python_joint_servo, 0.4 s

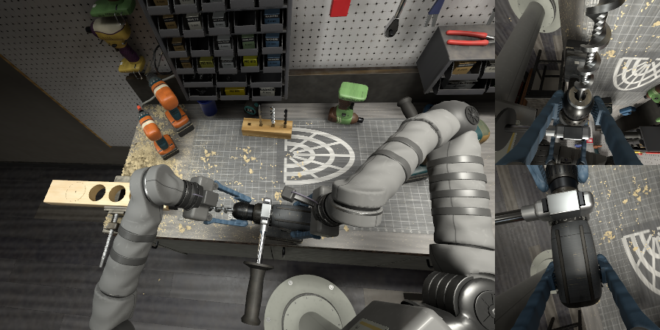R joints 102 47 -70 140 -117 113 13, 358 -118 225, 27 19 -95, 70 -72 6, 62. L joints 87 25 -67 87 -95 113 -107, 467 -11 234, -40 -51 -76, 70 -71 11, 46. Camera 267 27 898, 41 -17 -90, -58 -81 -11
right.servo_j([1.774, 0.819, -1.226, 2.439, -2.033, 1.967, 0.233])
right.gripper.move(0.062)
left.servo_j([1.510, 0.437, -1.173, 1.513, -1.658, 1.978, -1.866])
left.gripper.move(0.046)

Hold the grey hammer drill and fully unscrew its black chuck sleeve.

right.servo_j([1.765, 0.824, -1.226, 2.442, -2.034, 1.961, 0.238])
right.gripper.move(0.045)
left.servo_j([0.993, 0.710, -0.775, 2.018, -1.630, 1.244, -2.046])
left.gripper.move(0.030)
